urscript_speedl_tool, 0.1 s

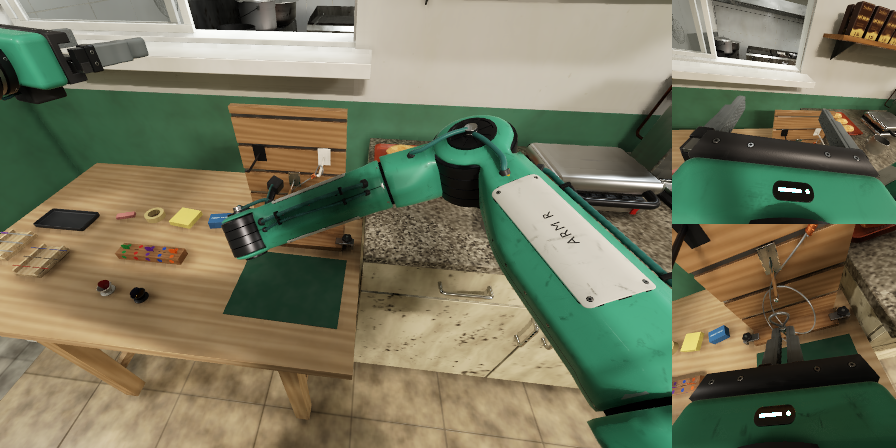R -133 471 512, 9 57 81, 98 9 -18, 8. L -313 86 434, 30 7 95, 95 3 -30, 110. Camera 677, 0 69 72, 100 0 0

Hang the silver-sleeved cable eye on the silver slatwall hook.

speedl(in_tool([0.006, -0.001, 0.006, 0.01, 0.00, -0.27]), a=5) # right
rq_move(255) # right
speedl(in_tool([0.000, 0.000, 0.000, 0.00, 0.00, 0.00]), a=5) # left
rq_move(0) # left
